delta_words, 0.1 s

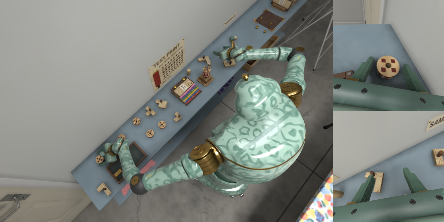R 264 1053 867, -37 61 70, 88 0 47, 67. L -514 1164 184, -80 54 -27, -31 0 95, 67. Base. Camera 1182, -8 92 39, 100 9 0

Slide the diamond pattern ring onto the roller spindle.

R right 0 L near 1 tipaway 1 close 25 B500500500
